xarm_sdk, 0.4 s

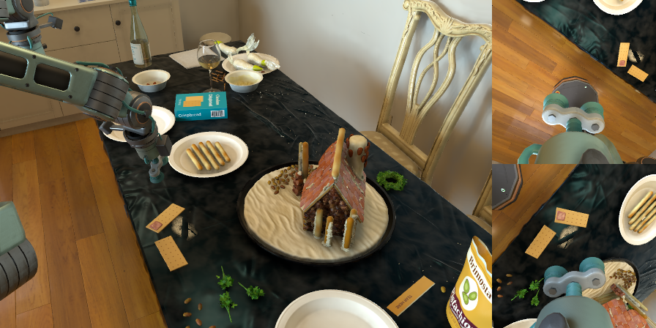R 439 -340 218, 28 -3 -96, 93 25 27, 40. L 490 -22 357, 3 -8 -100, -43 -90 6, 40. Camera -232 -819 802, 75 30 -58, 35 -94 -2
right.set_servo_cartesian([438.8, -340.0, 217.6, 164.4, 5.8, 103.5])
right.set_gripper_position(850)
left.set_servo_cartesian([490.1, -21.9, 356.5, 176.5, -3.6, -25.5])
left.set_gripper_position(850)

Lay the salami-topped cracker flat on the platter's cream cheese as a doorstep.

right.set_servo_cartesian([464.1, -296.8, 144.6, 161.1, 1.2, 87.0])
left.set_servo_cartesian([490.1, -21.8, 356.7, 176.5, -3.6, -25.5])
